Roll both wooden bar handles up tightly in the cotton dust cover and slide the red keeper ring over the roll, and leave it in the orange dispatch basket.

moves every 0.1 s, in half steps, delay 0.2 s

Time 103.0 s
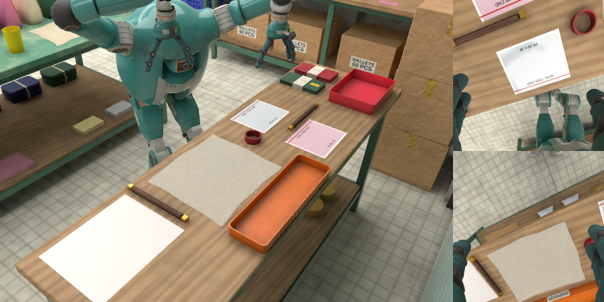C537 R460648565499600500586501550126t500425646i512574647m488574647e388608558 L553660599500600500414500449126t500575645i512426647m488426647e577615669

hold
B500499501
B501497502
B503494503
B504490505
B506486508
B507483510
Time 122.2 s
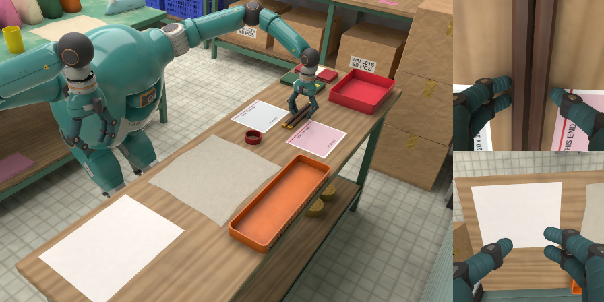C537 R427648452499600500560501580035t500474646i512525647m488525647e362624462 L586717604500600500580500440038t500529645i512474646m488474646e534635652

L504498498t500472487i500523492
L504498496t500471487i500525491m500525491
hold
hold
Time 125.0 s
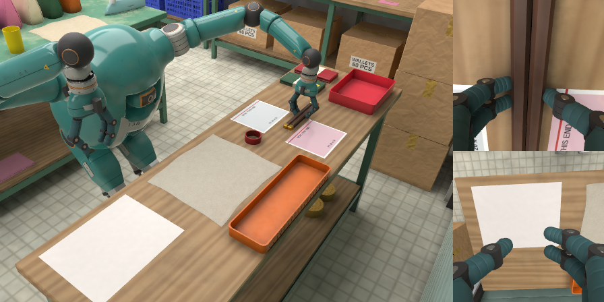C537 R427648452499600500560501580035t500474646i512525647m488525647e362624462 L587717603500600500580500440030t500524644i512476645m488476645e534635651

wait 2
R506504503 L500466500
R514510503 L496432498
R520514506 L483408490
R523518506 L464402480e482464516
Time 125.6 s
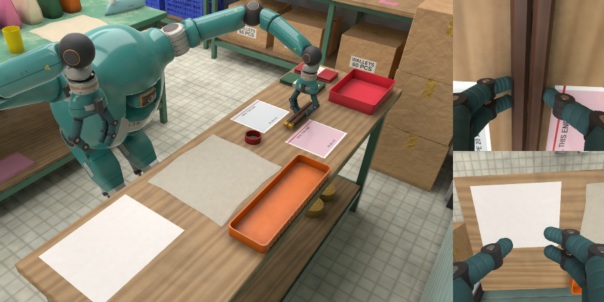C537 R429649452499600500560501580035t500474646i512525647m488525647e362624462 L587710602500600500580500440030t500524644i512476645m488476645e533633652

R529520509e519502494 L437418464500502500500e485466515
R533524509e521504490 L416444450500506500500e487476509
R537526510e523502492 L405470443502516500500e492482503
R537526510 L401484440502528500500e497484494
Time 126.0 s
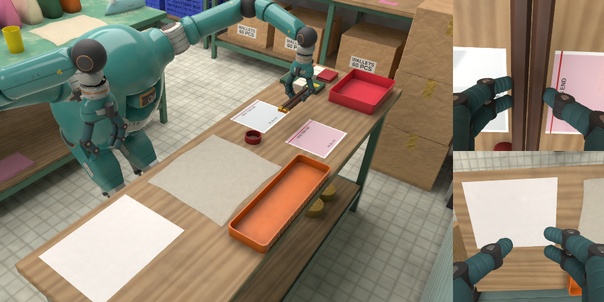C537 R435654454499600500560501580035t500474646i512525647m488525647e366623461 L574693595501600500579499439030t500524644i512476645m488476645e530627655

R537526512 L398492438500536502500e501488486
R539526512 L398492438500538502500e504488478
R537528510 L398494438500540502500e505484468
R535526509500500498500 L400492438500542500500e506480460
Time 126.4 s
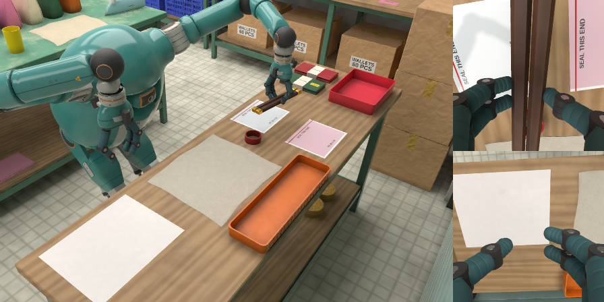C537 R443660456499600500560501580035t500474646i512525647m488525647e372622460 L553691582501600501562500422030t500524644i512476645m488476645e530624653

R533524509 L398494438500544500500e505476452
R531522509 L398492438500544502500
R529520507 L400492438500546502500
R527518507 L400492438500546502500
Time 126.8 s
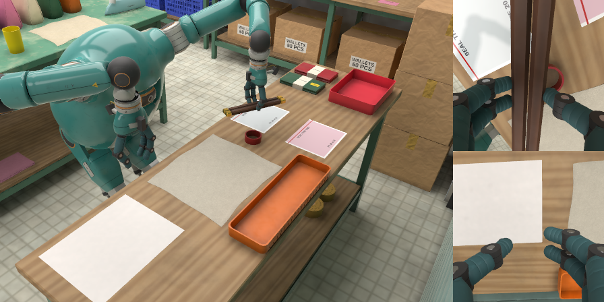C537 R451665458499600500560501580035t500474646i512525647m488525647e378621459 L530690568501600501534500406030t500524644i512476645m488476645e531619642

R523516506 L397494440500546502500
R520514506 L399494440498546502500e490476415
R518512506 L400492438498546500500
R516512504 L400492438500546500500
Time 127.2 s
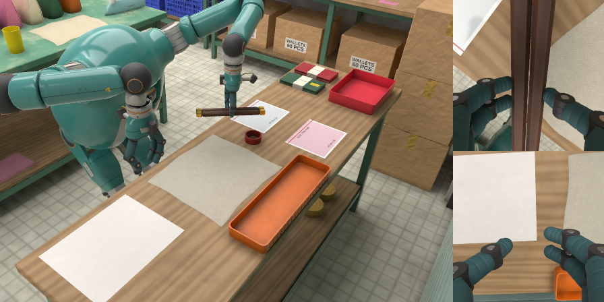C537 R456669460500600500560501580035t500474646i512525647m488525647e382621459 L508688555500600500499500400030t500524644i512476645m488476645e531615624

R512510503 L401494440500544502500
R510506503 L405494443500542502500e469488409
R506502503 L416492450500540502500e466490418
L430492457498538500500e468496433
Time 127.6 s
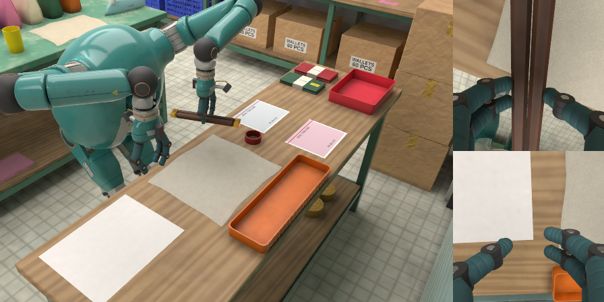C537 R459671460500600500560501580035t500474646i512525647m488525647e385620458 L487687541500600500467501406030t500524644i512476645m488476645e525612603

L449496467498534500500e477500452
R500500500 L464498478500530502500
L481498490500520502500
hold
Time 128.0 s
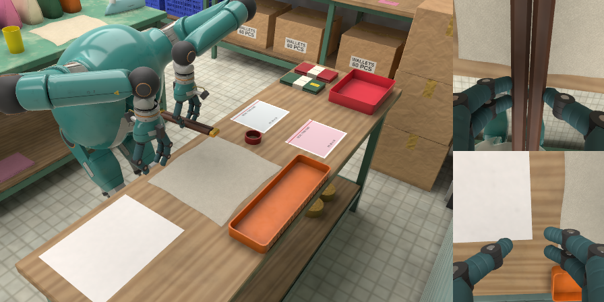C537 R459671461500600500560500580035t500474646i512525647m488525647e385620458 L475686534500600500443500418030t500524644i512476645m488476645e520611592

hold
hold
hold
hold
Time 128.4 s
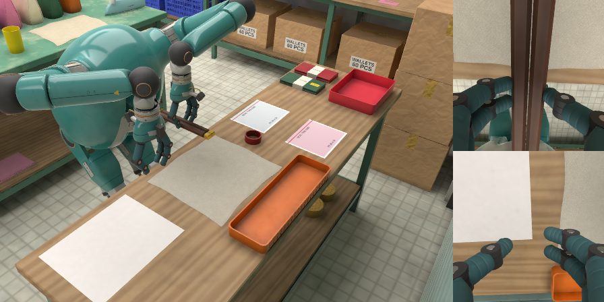C537 R459671461500600500560500580035t500474646i512525647m488525647e385620458 L474686534500600500440500420030t500524644i512476645m488476645e520612591

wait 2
L502502498
L515514487
L532532477t500471488
L548550464
L556562457500498500500
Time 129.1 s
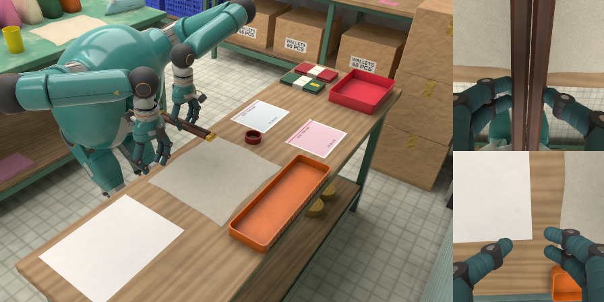C537 R459671461500600500560500580035t500474646i512525647m488525647e385620458 L477689531500600500440500420030t500524644i512476645m488476645e521614590

L556570457t500471487
L550572463e508542481
L539570474
L524562482
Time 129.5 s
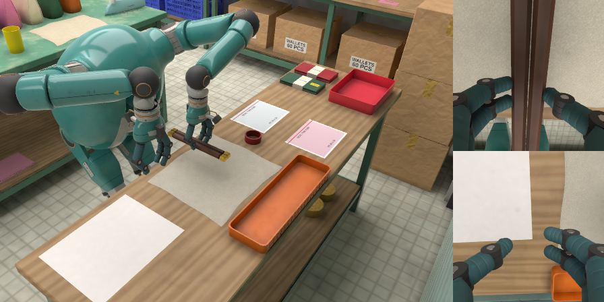C537 R459671460500600500560501580035t500474646i512525647m488525647e385620458 L488702523500600500441500419030t500524644i512476645m488476645e523622587

L511550493
L502536498
L500524500
L500516500
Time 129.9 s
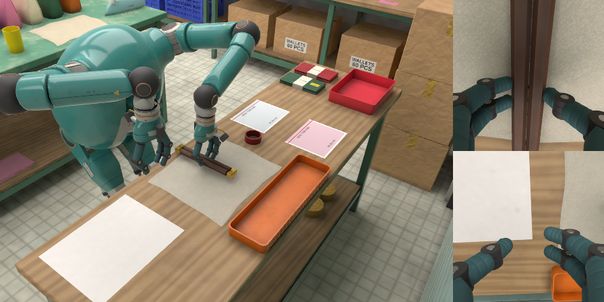C537 R459671461500600500560500580035t500474646i512525647m488525647e385620458 L493716520500600500441500419030t500524644i512476645m488476645e524631583

L500508500
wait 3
Lt500476491i500520494m500520494
Lt500482494i500515496m500515496
L500506500t500488497i500511498m500510498
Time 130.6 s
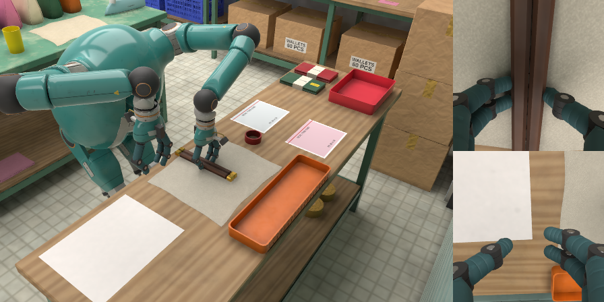C537 R459671461500600500560500580035t500474646i512525647m488525647e385620458 L493717520500600500441500419031t500524644i512476646m488476646e524632583

L498508502t500494499i500507499m500506499
L489508509t500496499i500505499m500504499
L478508518t500495499i500504500m500503500
L467508525t500498500i500501500m500501500
L465508529t500499501i500500501m500500501
L467508527t500499500
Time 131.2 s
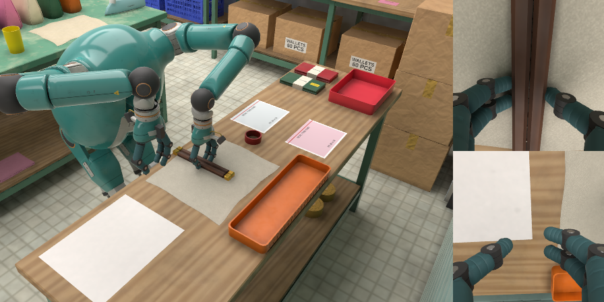C537 R459671461500600500560500580035t500474646i512525647m488525647e385620458 L489717523501600499441500419033t500526645i512476646m488476646e524632583

L476508522
L485508515
hold
hold
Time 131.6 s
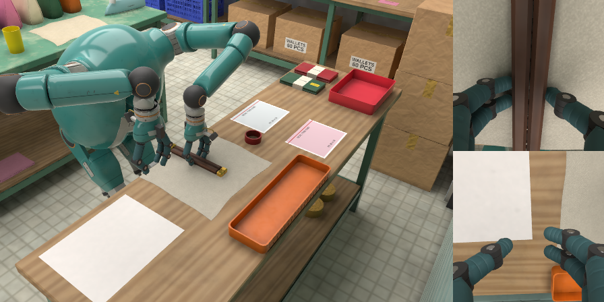C537 R459671461500600500560500580035t500474646i512525647m488525647e385620458 L484717526501600499441500419034t500526645i512475646m488475646e524630583

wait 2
L498506504
R504502502 L498502504t500501500i500499500m500498500
R525508512 L498498502t500503500i500496500m500496500
R552516525 L500490502t500499500i500499500m500499500
R579524540 L502466504t500499500e499476512
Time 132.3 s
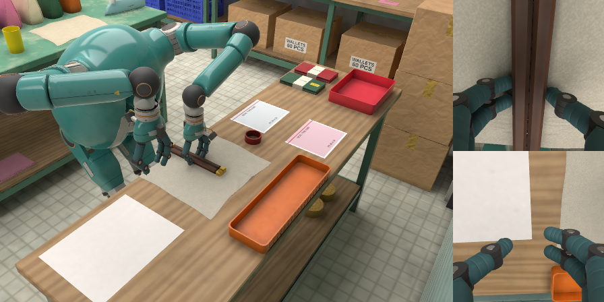C537 R461671462500600500560500580035t500474646i512525647m488525647e387620458 L484717527500600500441500419036t500528645i512474646m488474646e524630583

R594528547 L503442512e500460524
R599530552 L510430541e511454551
R599530554 L519432572e522454579
R597532560 L525448595
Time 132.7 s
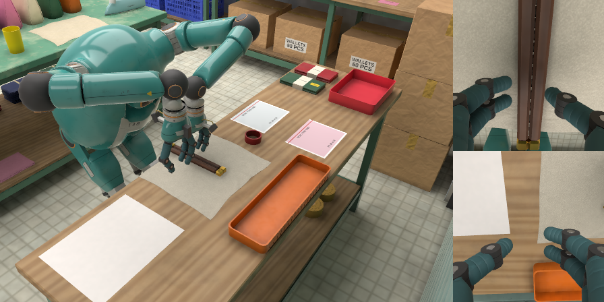C537 R480677471499600500560501580035t500474646i512525647m488525647e406619461 L485707531500600500441500419036t500527645i512474646m488474646e525623589

R592530565 L526468603
R583530572e588510541 L525484597
R579528580e584510546 L520490582
R570528587e578510550 L516492564
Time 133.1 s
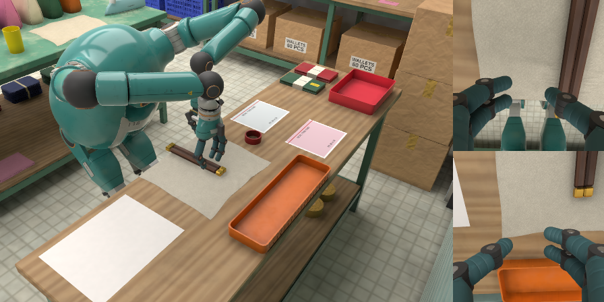C537 R498683483499600500560501580035t500474646i512525647m488525647e423620466 L489699549500600499441500419036t500527645i512474646m488474646e529618605

R566526591e573512553 L512494543
R561526594e569512559 L506498523
R561526596e566516565
R559524594e565516573
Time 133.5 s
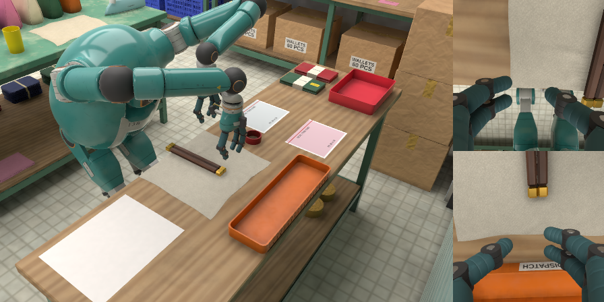C537 R515690505499600500560501580035t500474646i512525647m488525647e445624480 L492697562500600500441500419036t500527645i512474646m488474646e532618622

R555524592
R550520581
R542518566500498498500
R531512549
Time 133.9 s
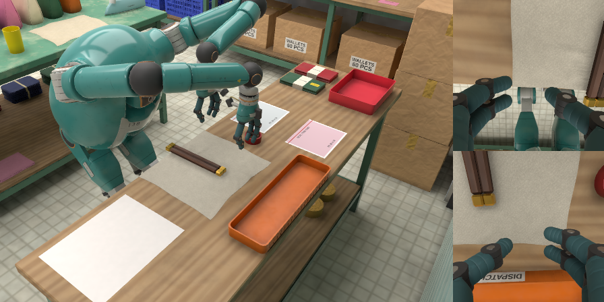C537 R527695525499600500560501580035t500474646i512525647m488525647e458628496 L492697562500600500441500419036t500527645i512474646m488474646e532618622

R521508534
R510504519
R503502506
hold
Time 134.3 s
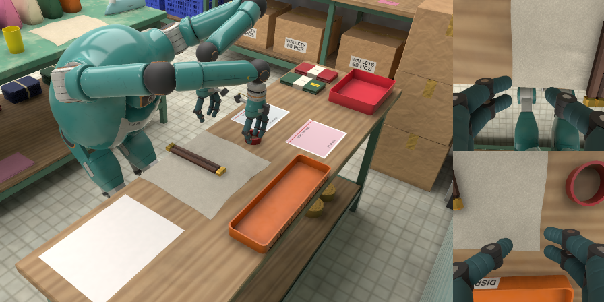C537 R532697532500600500559500581035t500474646i512525647m488525647e462631503 L492697562500600500441500419036t500527645i512474646m488474646e532618622

hold
R498528496e500506496 L502526502
R495556493e501518490 L504554504
R494572495e503530488 L504570504e510528481
R496570496e505532492 L502572502
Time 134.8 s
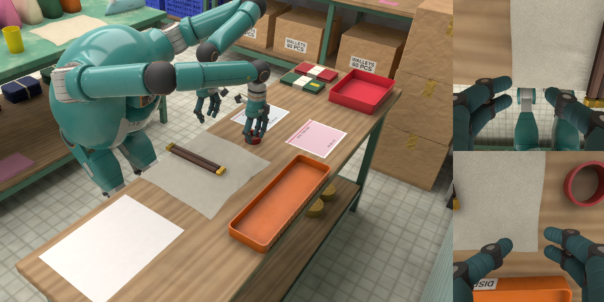C537 R531701532500600500559500581035t500474646i512525647m488525647e463634503 L492701562500600500441500419036t500527645i512474646m488474646e533621620

R496560498 L500560502
R498546500 L500546502
R500530500 L500530500
R500520500 L500518498
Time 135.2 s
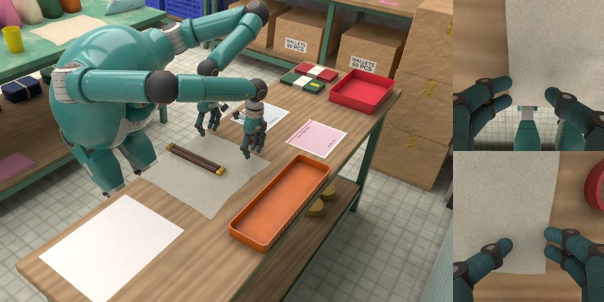C537 R531715531500600500559500581035t500474646i512525647m488525647e464640502 L493715563500600500441500419036t500527645i512474646m488474646e535627616

Rm500501500
Ri500501500 L502508500t500497500i500502500m500502500
Lt500493498i500505499m500505499
Rm500501500 Lt500489497i500508498m500508498
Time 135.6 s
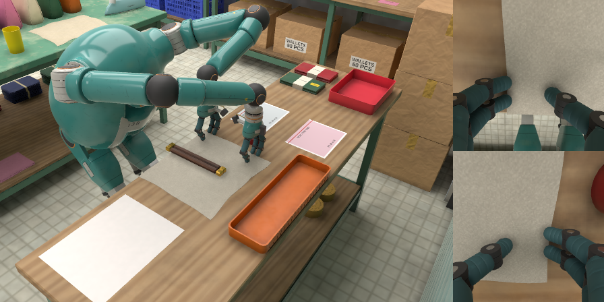C537 R531716532501600499559500581034t500474645i512525646m488525646e464641502 L493717563500600500441500419035t500526645i512474646m488474646e535628616

Li500508499m500508499
Rt500502501i500499501m500499501 Lt500495499i500504500m500504500
R498514498t500502500i500499500m500498500 L500504496t500496499i500504500m500504500
R496512496t500507498i500496499m500495499 L499504494t500497500
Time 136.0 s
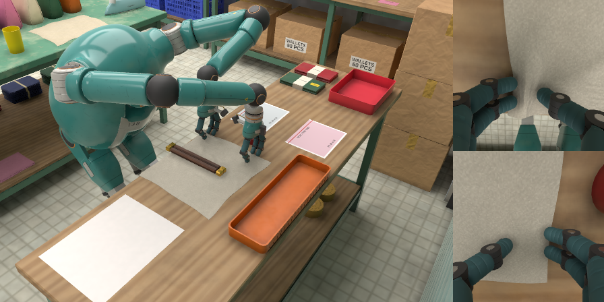C537 R531716532500600499559500581034t500474645i512525646m488525646e464641502 L493718563500600500441500419018t500516643i512481644m488482644e535628616

R495512493t500511497i500492498m500492498 L497504494t500497500i500504500m500504500
R495512493 L495504493t500497500
R495510493i500494499m500495499 L495504493t500497499i500503500m500503500
R495508493t500505499i500495500m500496500 L497504494t500497499i500503500m500503500
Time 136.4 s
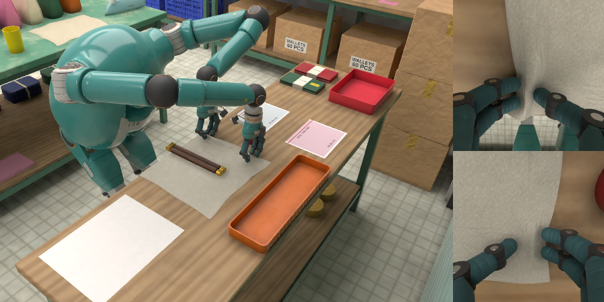C537 R530717531501600500559500581020t500482643i512519644m488519645e464640501 L492718562500600500441500419011t500513642i512485644m488485644e535628614

R495508493m500496500 L497504494t500497500
R495508493t500503500i500497500m500496500 L497504494
R493508491t500503500i500497500m500497500 L495502493i500502501m500502501
R493508491t500503500i500497500m500497500 L495502491t500498500i500502501m500502501
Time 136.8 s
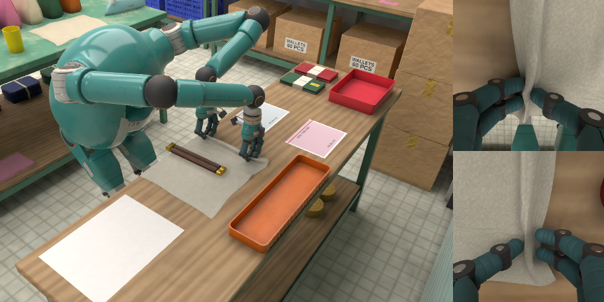C537 R529717530501600500559500581010t500487642i512514644m488514644e463640500 L491718560500600500441500419004t500510642i512488643m488488643e535628613

R493506489t500502500 L495504491i500503501
R493506489t500502500i500497500m500498500 L495504491t500497499i500503500m500502500
R495506491m500498500 Li500503500m500502500
Rt500501500 L498504498t500497500m500502500
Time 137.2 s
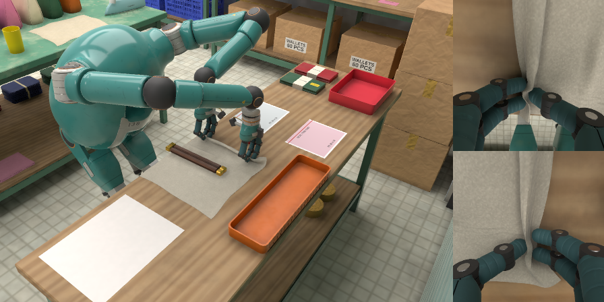C537 R528717528501600500559500581003t500491642i512511643m488511644e462640498 L490718559500600500441500419001t500508642i512490644m488490644e535629611

Rt500501501i500498501m500498501 Li500502500m500502500
Rt500501500
Rm500498501 Lt500497499i500502500m500502500
R498504498t500502500i500498500m500498500 L498500498m500503500
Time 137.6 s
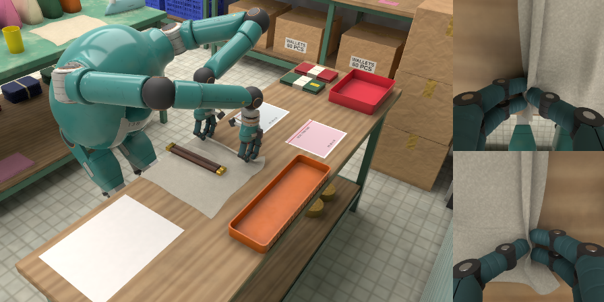C537 R528717528501600500559500581000t500492642i512509644m488509644e462640497 L490718559500600500441500419000t500507642i512492644m488492644e535629610

R493490489m500498500 L493486491
R486470479t500502500i500498500 L484466480t500497499i500503500
R477454468t500503499m500498500 L473454465e481468468
R468452461502500500500i500497500m500497500 L466454455t500496499e476468455
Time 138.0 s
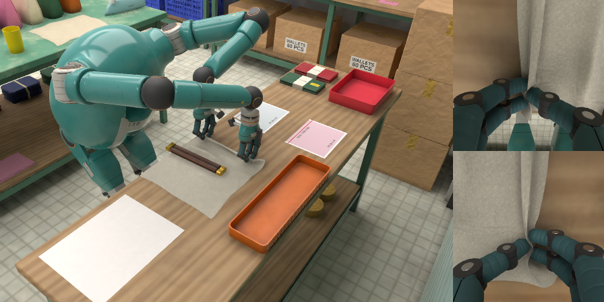C537 R527714526500600499559500581000t500493642i512508644m488507644e460638495 L489715556500600500441500419000t500506642i512492644m488493644e534627609

R463460450t500503499e462464456 L461462446i500503499m500503499e473474445
R461472446m500497499 L457474444
R459482444t500504499i500496499m500497499 L456484439t500495498i500504499m500504499
R455492441 L456494439
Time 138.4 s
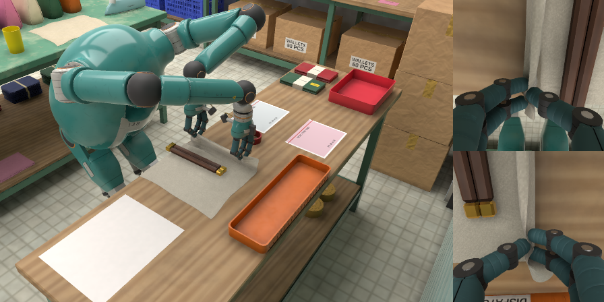C537 R519706516501600500559499581000t500493642i512507645m488507645e452630485 L480706545500600500441500419000t500506643i512492645m488493645e528621597

R456504439m500496499 L454502439
R457514442e458496460 L454512439
R459522446t500505498 L457522442m500504499
R463528450 L461528446
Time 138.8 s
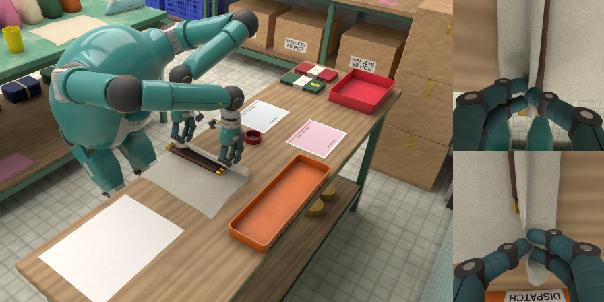C537 R510706503501600500559499581000t500493643i512507645m488507645e442629475 L471707532500600500441501419000t500506643i512493645m488493645e520623582

R470528459 L468528455i500504499
R477522470i500495498 L475522465
R488512483 L486512483m500504498e484502482
Lt500494498i500505498m500505498
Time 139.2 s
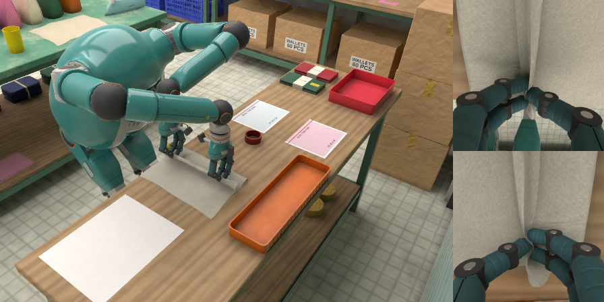C537 R503711494501600500559499581000t500494643i512507645m488507645e435631469 L463712522500600500441500419000t500506643i512493645m488493645e514628571

Rm500495498 L500500500
hold
hold
Rm500496498
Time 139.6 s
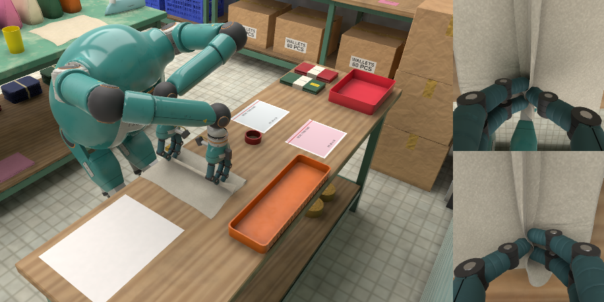C537 R502712493500600500559500581000t500494643i512507645m488507645e435632468 L463713521500600500441500419000t500506644i512493645m488493645e512627571

Rt500502499i500498499m500499499 Lt500498499i500502499m500502499
Rt500495501i500505500m500505500 Lt500505500i500496500m500496500
Rt500489502i500509501m500509501 Lt500511501i500491501m500491501
Rt500488503i500510502m500510502 Lt500512502i500490501m500490501
Rt500492502 Li500493501
Ri500503501m500503501 Lt500504501
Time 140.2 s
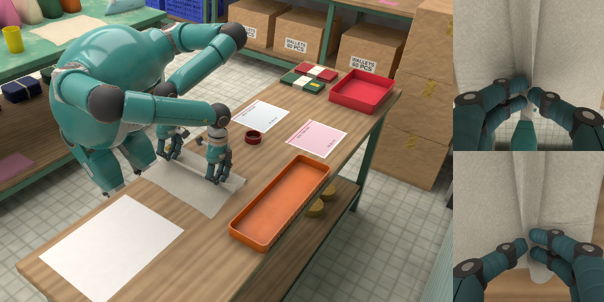C537 R502712493500600500559500581008t500487644i512512645m488512646e435632468 L463713522500600500441500419007t500513644i512488646m488488646e513627571

Rm500501500 Lt500501500
L500498500t500502500i500498500m500498500
L502476500
R500498500t500498500i500502500m500502500 L504446502t500504500i500496500m500497500
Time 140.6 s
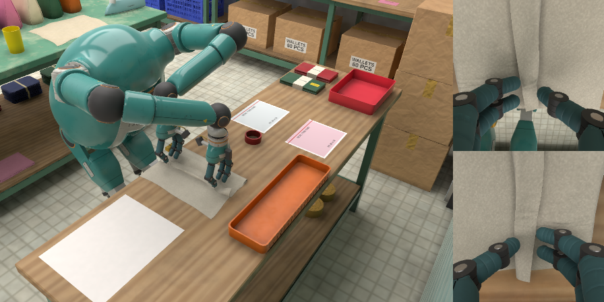C537 R502712493500600500559500581018t500482646i512517647m488517647e435632468 L463713522500600500441500419018t500518645i512483646m488483646e513627571

R500474500496494496500 L515424515t500511500i500489500m500489500
R498448500493486489500t500498500i500503500m500503500e478466498 L529416533t500519500i500481500m500481500
R498444500483462484500t500490500i500510500m500510500e472460497 L547436557t500524500i500475500m500475500
R496454500471436483500t500482500i500518500m500518500e472464497 L563466572t500520500i500479500m500479500
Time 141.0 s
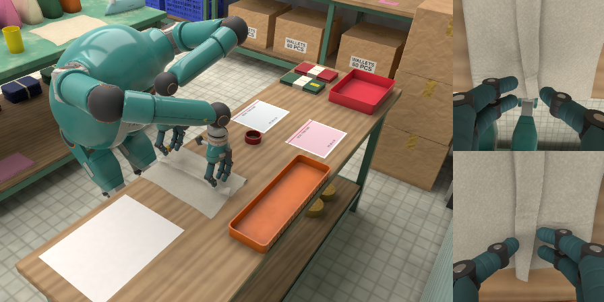C537 R502708493503600498556500583021t500480646i512518647m488518647e432628468 L465700524500600500441500419032t500526646i512476647m488476646e515620578

R496458496464420482500t500480500i500520500m500520500e470466497 L581488574504500504500
R497460490460414482500e461468492 L590498565509500511500
R497460486453414483500e459474490 L597504552513500513500
R496462482449418485500e455478488 L605504540513500515500
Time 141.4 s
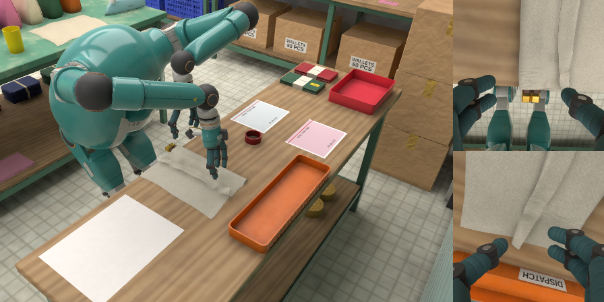C537 R502699492517597485520512597051t500465646i512533647m488533647e428622468 L477693537499600500441499419075t500547646i512454647m488454647e524618593

R494464475445420487500e451482487 L608504529512500517500
R495464469441424486500e447488485 L611504521512500517500
R494466463435428488500e447492485 L611506515514502517500
R494468459431432491500 L613506513514502517500
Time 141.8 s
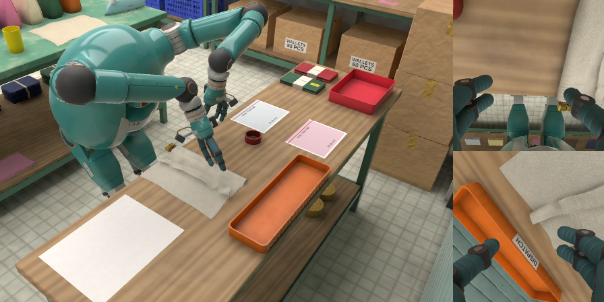C537 R502689486546582467460552575065t500458646i512540647m488540647e415617464 L502694547485598510441499419079t500549646i512452647m488452646e534626613

R496470455424440495500 L611506513515500515500
R497474449418446494500 L605506512513500515500
R497476445416454498500 L594506509513500515500
R497476445414462500500e471526483 L580506508513500515500
